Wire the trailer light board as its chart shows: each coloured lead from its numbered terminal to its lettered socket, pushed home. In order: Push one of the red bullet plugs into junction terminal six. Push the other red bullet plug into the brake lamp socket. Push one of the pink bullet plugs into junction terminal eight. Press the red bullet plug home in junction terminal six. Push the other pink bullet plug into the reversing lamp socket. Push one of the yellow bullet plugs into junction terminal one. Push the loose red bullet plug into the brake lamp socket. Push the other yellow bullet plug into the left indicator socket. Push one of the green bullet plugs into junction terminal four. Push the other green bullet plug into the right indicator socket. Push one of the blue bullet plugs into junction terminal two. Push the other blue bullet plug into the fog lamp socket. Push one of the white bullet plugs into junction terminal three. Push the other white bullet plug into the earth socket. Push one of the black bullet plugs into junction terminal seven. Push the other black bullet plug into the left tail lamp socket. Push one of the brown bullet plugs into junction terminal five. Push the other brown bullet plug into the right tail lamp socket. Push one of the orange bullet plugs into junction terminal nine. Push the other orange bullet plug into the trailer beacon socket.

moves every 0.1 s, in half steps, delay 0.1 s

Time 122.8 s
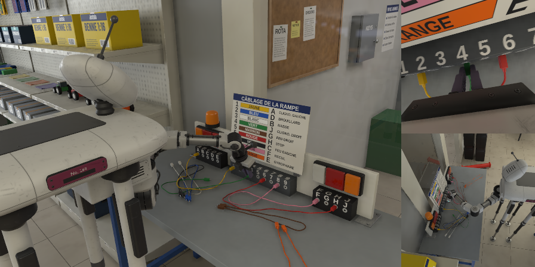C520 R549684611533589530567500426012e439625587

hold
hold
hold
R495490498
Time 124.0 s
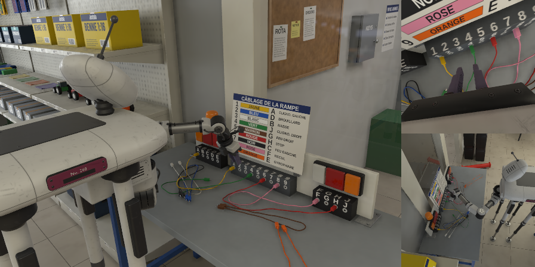C520 R531662606537590524554500416024e422616584

R390518545497560504500e406558478
R387518546499562503500e421560477
R385520547498562501500e431556475
R389518546498560501504e448544477
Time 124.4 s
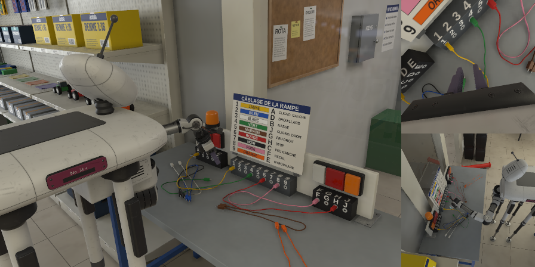C520 R509666615543590506515500401026e402627579

R403516538499552503500
R429512527501540502500
R463506515501522502500
hold
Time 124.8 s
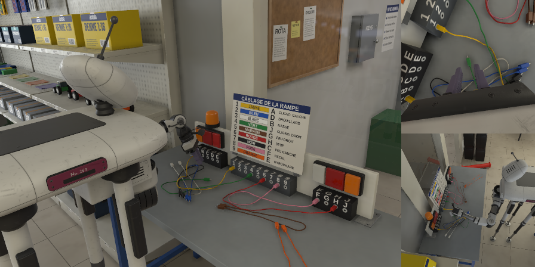C520 R490668623542590492481500402028e394635575

hold
R500500500500500500500
R500500500
hold
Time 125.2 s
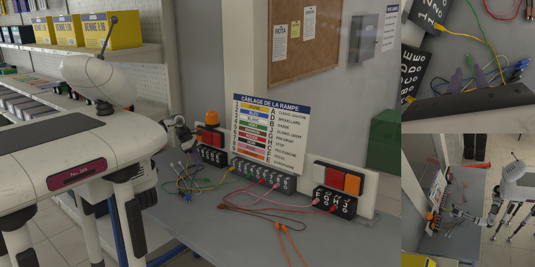C520 R490668623542591492480500402028e394635575

hold
R508524498500496500500
R516550496500492500500
R524568494500488500500e503528501
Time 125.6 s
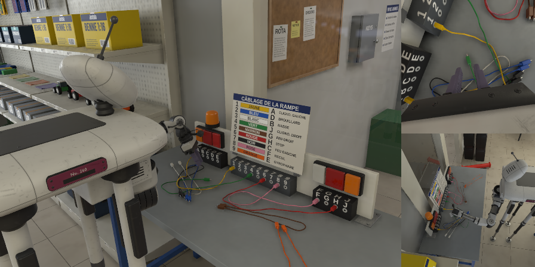C520 R491671622542591492482500402028e394636575

R524570494500486500500e503522501
R522564495500488500500
R518558495500490500500
R514546497
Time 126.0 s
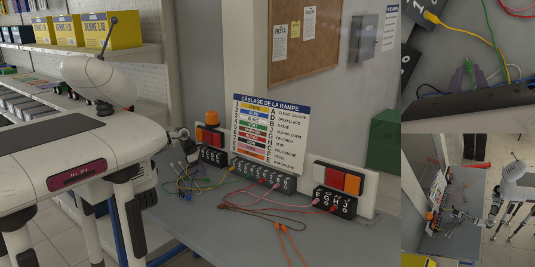C520 R496685622542591495491499400028e395641575

R505538497
R502526499
R502518499
hold
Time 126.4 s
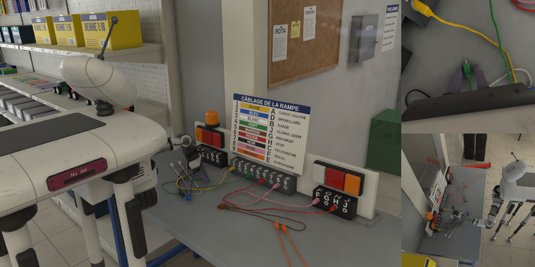C520 R497692621542591496492499400028e395646575

hold
hold
R500504500500500500472
hold
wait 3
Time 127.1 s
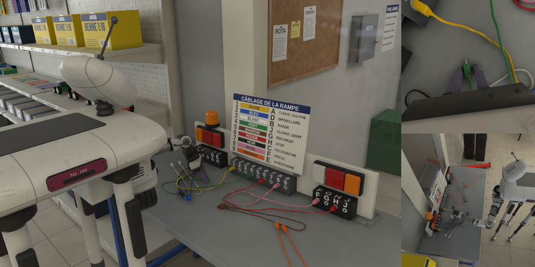C520 R497692621542590497493500400024e395646575

hold
hold
hold
hold
hold
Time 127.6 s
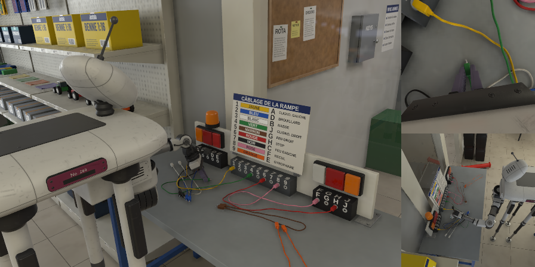C520 R497692621542590497493500400012e395646575

R502468499e498476501
R502432499
R501402502
R502398499e505448506
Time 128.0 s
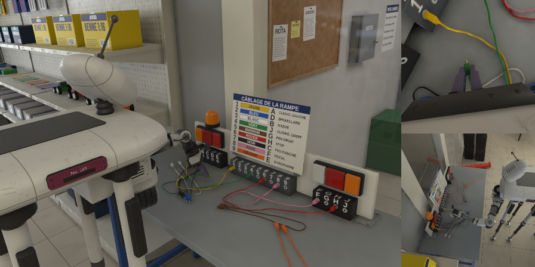C520 R497684621542591497492500400012e395642576

R510398493500498500500e510444506
R523408479500494500500e514442506
R545438457500490500500
R566470440500486500500
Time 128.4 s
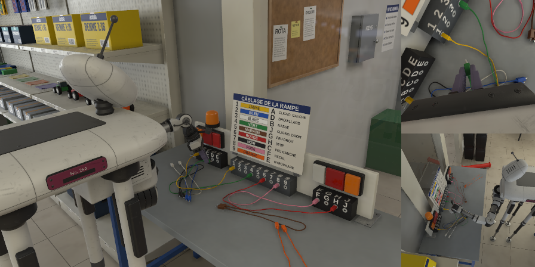C520 R502663617542591499496500400012e398629577

R578492429500486500500e531478513
R580498428500484500500e537476515
R577500427499484498500e541476515
R577498427499484498500e548476516
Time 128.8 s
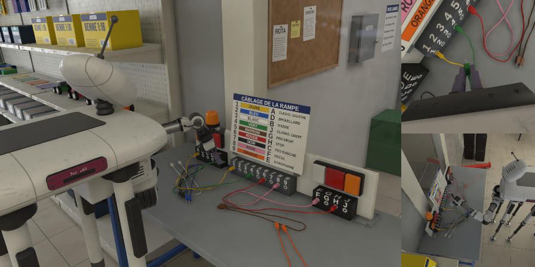C520 R516662604542591503506500400012e404626579

R577500427502486499500e555472515
R577500427502486499500e564470515
R577500427500484500500e572468513
R577498427499484498500e577468510
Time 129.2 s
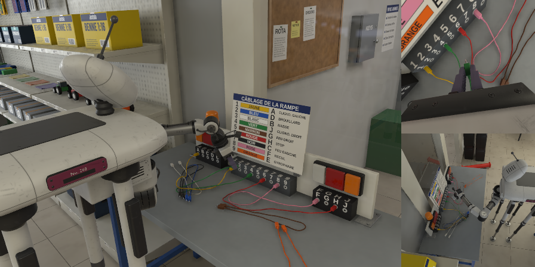C520 R534662588542591508518500402012e419618583

R577498427499484498500e582468507
R577500427500484500500e588472505
R578500429500484500500e594472499
R578500429502486499500e597472493
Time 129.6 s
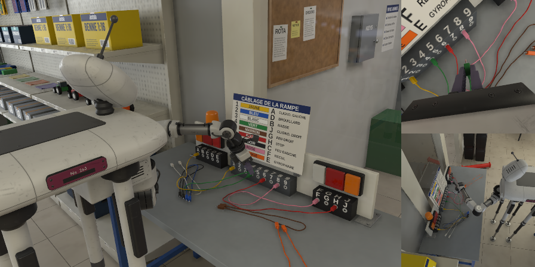C520 R548662574541590512528500404012e432614585

R578500429502486499500e597474489
R577498427501484497500e604482483
R577500427499484498500e603484477
R577500427500484500500e604484470
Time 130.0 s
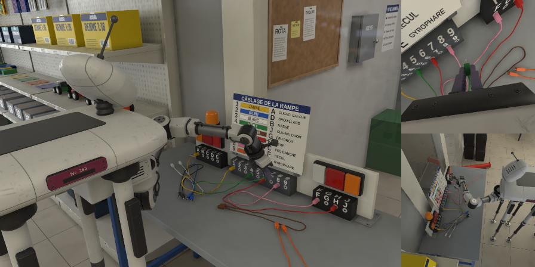C520 R566662558540590517539500408012e458608581

R577500427500484500500e604486463
R577500427502486499500e602490457
R578498429502486499500e599494452
R578498429502484499500e598500446
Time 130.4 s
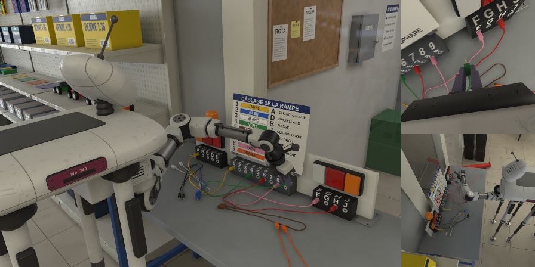C520 R579662545538590521548500412012e474606575

R577500427501484497500e595502440
R577500427501484497500e592504433
R577500427502486499500e588506426
R578502429500486500500e585512421
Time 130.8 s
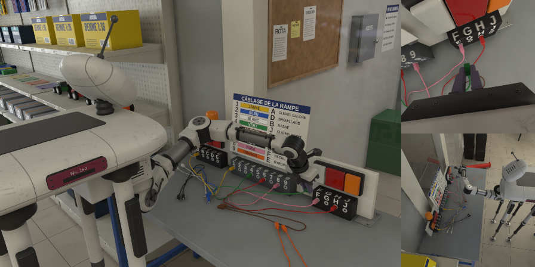C520 R595662530536590525558500418012e494606563

R578510433501486497500e583516415
R576520441501486497500
R565542465501490497500
R553562489500494500500
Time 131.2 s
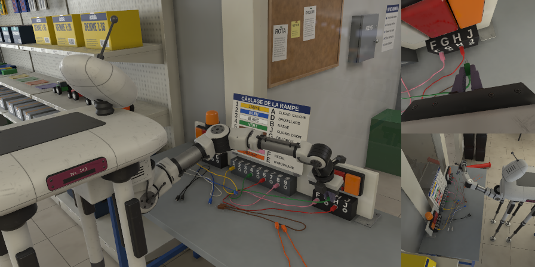C520 R612666517533590529566500425012e514612543

R539570510
R526568516e515538490
R520560517e509530495
R516550514e505528497
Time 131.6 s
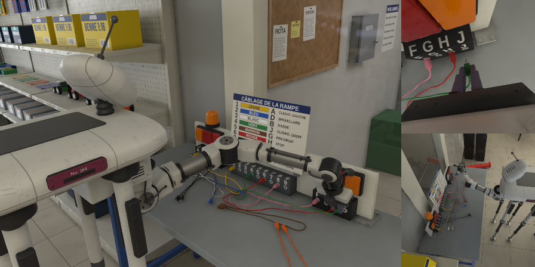C520 R618679519532590529567500425012e517619540

R510530511e504518498
hold
hold
hold
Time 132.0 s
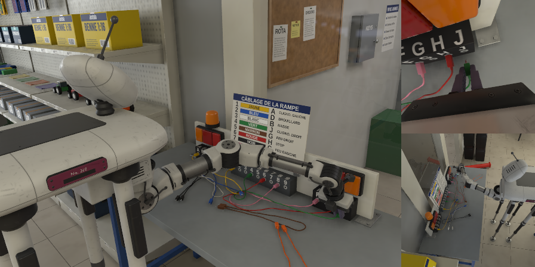C520 R620684521533590529566500425012e518623540

R500500500
hold
hold
R509502504504498495500
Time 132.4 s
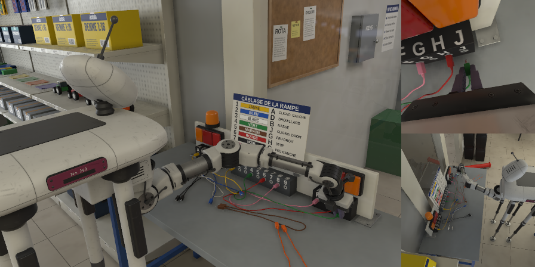C520 R620684521533590529566500425012e518623540

R516502510507498492500
R517502512
R513500512
R512500510
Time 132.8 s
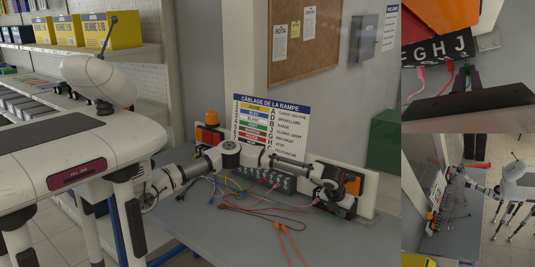C520 R623684523535588533567500426012e519623539

R511502508
R512500510
R513502512
R515502512
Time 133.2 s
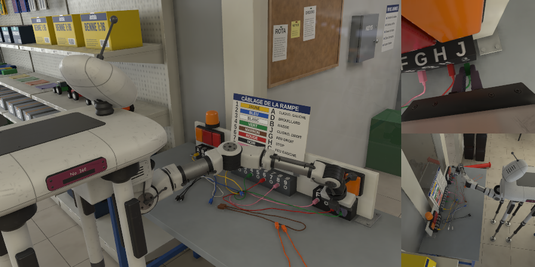C520 R625684524535588532567500426012e520624538

R515502512
R515502512
hold
hold
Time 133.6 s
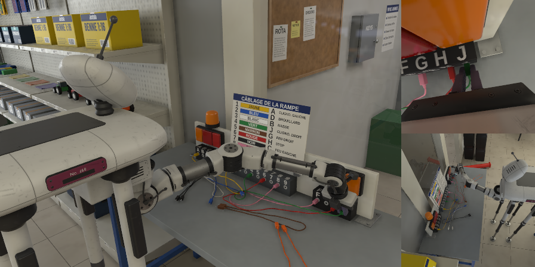C520 R626684525534588532567501426012e520625536

R504500503
R500500500
R499500498
hold
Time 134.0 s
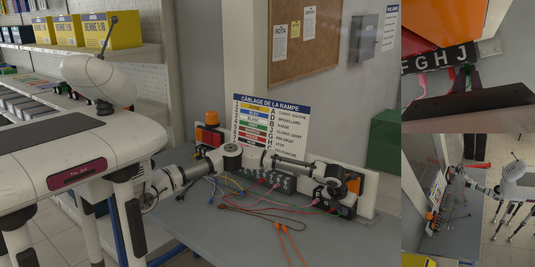C520 R626684525535588532567500426012e520625537

hold
hold
R500500500500500500512
hold
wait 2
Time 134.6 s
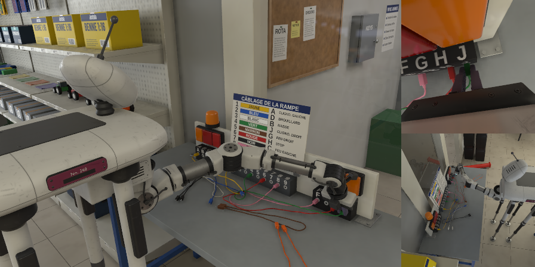C520 R626684525536588533567500426012e520625537

hold
hold
R497494499
R488468490e492474506
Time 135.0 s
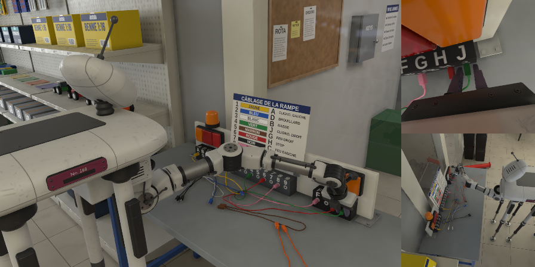C520 R626684525536588532567500426024e520625537

R477438480e488456511
R468412472e481442512
R460406471500502500500e475440517
R445422494498516501500e454444550
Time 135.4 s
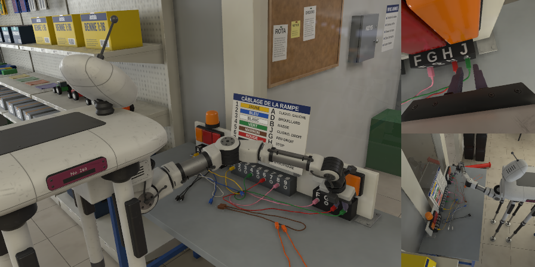C520 R621671521536587532567500426024e516614540

R428448526499534503500
R416478556497546504500
R414498569497554504500e393494615
R412510574497558504500e384508611
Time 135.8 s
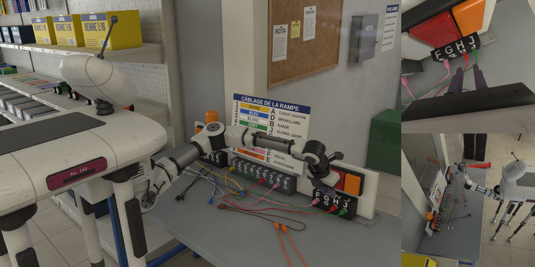C520 R608661525541588525551500414024e505609554

R410510575497558504500e380518599
R409510578497560504500e378528587
R408510578497562504500
R406512579499562503500
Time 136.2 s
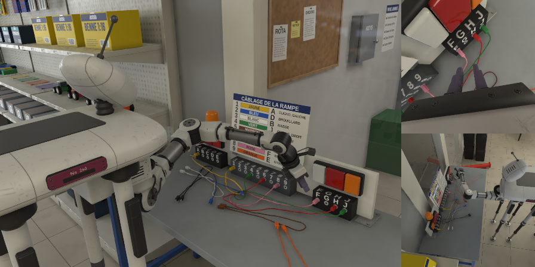C520 R590663540546589506513500401024e481611574

R405510582499562503503e387554551
R402510586499564503500e392556539
R400510587499566503500e405556528
R398512586499568503500e418556519
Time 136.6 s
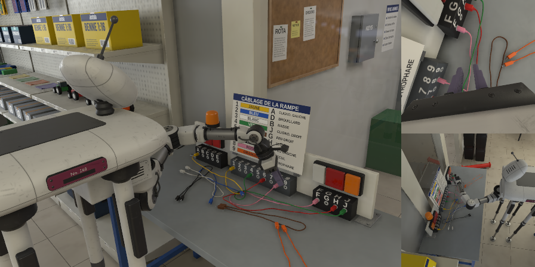C520 R571665556543589487470501405026e457622585

R397512588500568504500e429546511
R395512589500568504500e445536506
R397510588502568504500e459528503
R409508578501560502500e474520502
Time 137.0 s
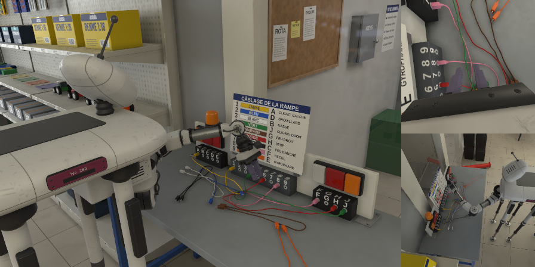C520 R550667574531590470430500429027e442631587

R430508560501548502500e482514500
R459506534501528502500e491506500
hold
hold
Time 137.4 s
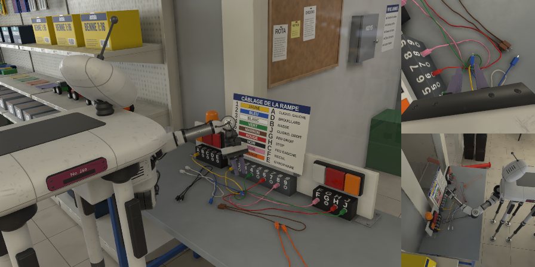C520 R535668586519590462410501456027e437635587

hold
hold
hold
R502530486504518503500
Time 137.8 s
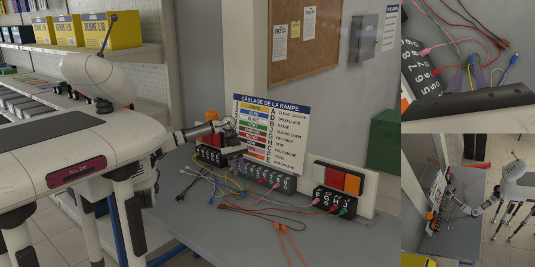C520 R535668586518591462410500457027e438634588

R502560470509536504500
R505576462511542504500e527520500
R503570467511536503500
R501552479507522501500
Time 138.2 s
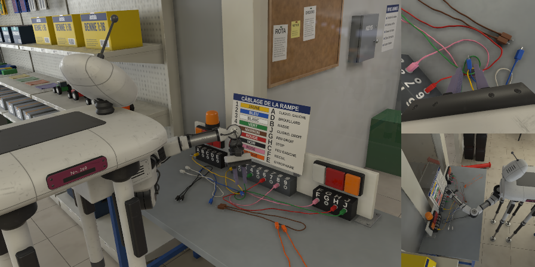C520 R535680581508593465403500478027e441638587

R502534490
R499524498
R499520498
R499518498
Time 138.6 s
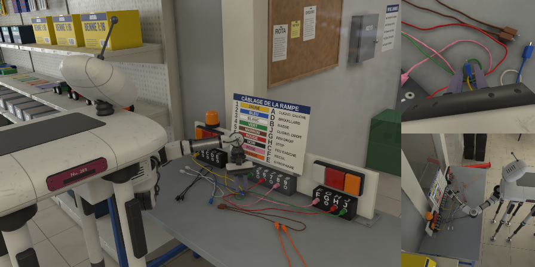C520 R536687579506594466401500484027e443641587

R501516497500500500473
R500510500
R500504500
hold
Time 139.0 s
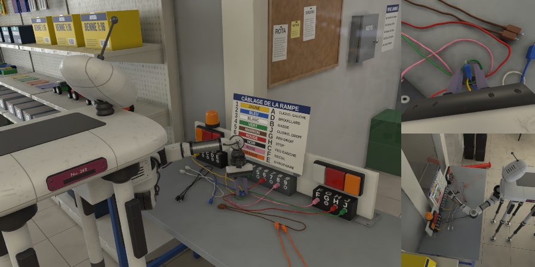C520 R536690579506594466401500484025e443643587

hold
hold
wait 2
R500466500
R500432500e501460502
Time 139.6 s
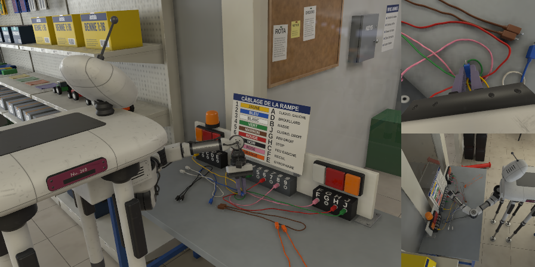C520 R535689579506594466401500484012e443642587

R501404502e508446503
R499400503500496500500e504446500
R497406511500480500500e493448499
R493420522500460500500
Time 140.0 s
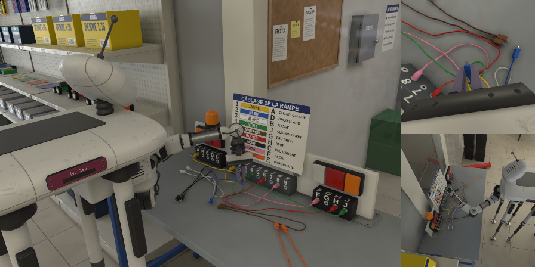C520 R535671579507594467402501482012e442631587

R488450533498442501500
R484478539500430500500e450484499
R484500544500424500500e440490497
R484500544500422500500e441486494
